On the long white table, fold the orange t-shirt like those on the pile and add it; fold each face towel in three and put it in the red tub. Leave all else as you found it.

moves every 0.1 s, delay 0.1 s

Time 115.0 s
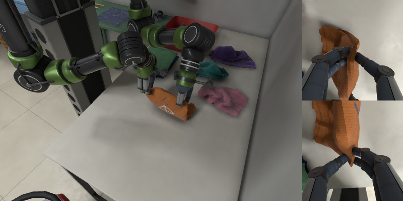C549 R498623377506600497454500411004t500485646i512506647m488506648e405595368 L530623361503600498454500411004t500510645i512490647m488488646e490595445

R499471501e502474500 L499471501e501474499
R499466501e503473500 L499466501e501472498
R499467501e502473500 L499467501e501472498
R499470500e502473500 L499469500e501472499
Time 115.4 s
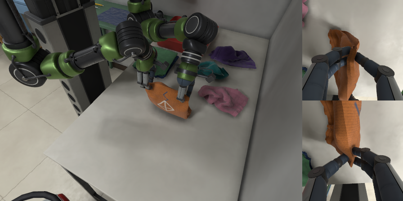C549 R498615377506600497454500411004t500485646i512506647m488506648e405587368 L530615361503600498454500411004t500510645i512490647m488488646e490587445

R499472500e501473500 L499472501e500473500
R499474500e500473500 L499473501e500473500
R499474501e500473500 L499473501e500473500
R499474501e500473500 L499473501e500473500
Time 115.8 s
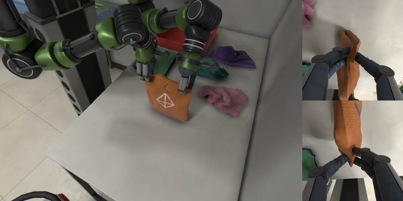C549 R498605377506600497454500411004t500485646i512506647m488506648e406578368 L530605361503600498454500411004t500510645i512490647m488488646e490578444

R499473501e500473500 L499474500e500473500
R499473501e500473500 L500473500e500473500
R499472501e501473500 L500472500e500473500
R499472501e501473500 L500472501e500473500
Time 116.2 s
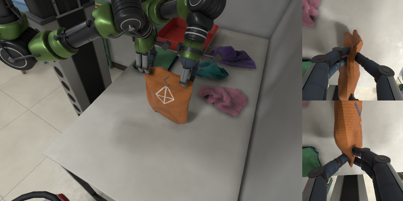C549 R498597377506600497454500411004t500485646i512506647m488506648e405570368 L530597361503600498454500411004t500510645i512490647m488488646e490569444

R499474501e500473500 L499473501e500473500
R499478501e499473500 L499478501e499473502
R499485501e498479500 L499485501e499479502
hold
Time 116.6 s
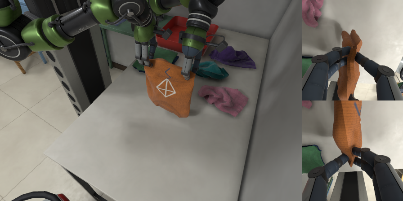C549 R498588377506600497454500411004t500485646i512506647m488506648e405561368 L530588361503600498454500411004t500510645i512490647m488488646e490561444

hold
R500499500
hold
hold
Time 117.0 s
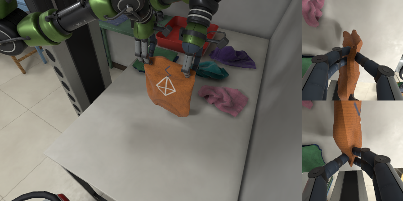C549 R498587377506600497454500411004t500485646i512506647m488506648e405558368 L530587361503600498454500411004t500510645i512490647m488488646e490558445

hold
hold
hold
hold
